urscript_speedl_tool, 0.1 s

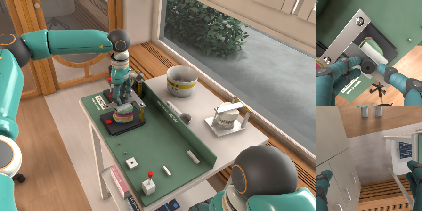R 145 472 161, 0 100 0, -41 0 91, 126, tips 0 -75 146, 12 74 147, -12 74 147. L -99 562 688, 0 100 0, -30 0 -95, 27, tips 0 22 145, 12 -22 147, -12 -22 146. Camera 1553, 5 65 76, 100 -7 0

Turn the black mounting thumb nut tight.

speedl(in_tool([0.000, 0.000, 0.000, 0.00, 0.00, 0.00]), a=5) # right
rq_move(0) # right
set_thumb([0.000, 0.000, 0.000]) # right
set_index([0.000, 0.000, 0.000]) # right
set_middle([0.000, 0.000, 0.000]) # right
speedl(in_tool([0.008, 0.001, -0.001, 0.00, 0.00, -2.28]), a=5) # left
rq_move(195) # left
set_thumb([0.000, 0.000, 0.000]) # left
set_index([0.000, 0.000, 0.000]) # left
set_middle([0.000, -0.008, 0.011]) # left
